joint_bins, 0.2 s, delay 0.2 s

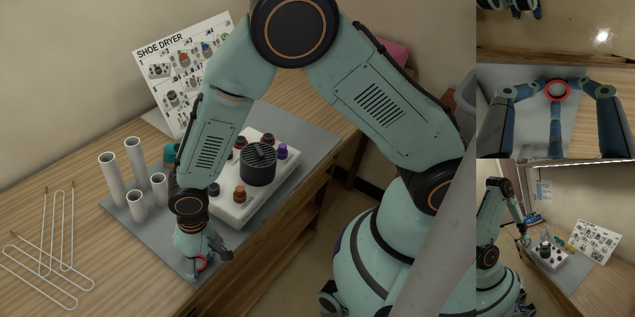R joints -38 38 118 -10 20 -14, 325 267 23, 0 0 -100, 49 87 0, 42, tips 0 -27 147, 27 16 147, -25 14 147. Torso joints 306. Base. Camera 2 531 756, 44 -56 -70, -78 -62 1

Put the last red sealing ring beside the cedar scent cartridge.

136 112 132 133 140 115 43 128 131 127 124 126 126 132 127 127 128 128 128 128
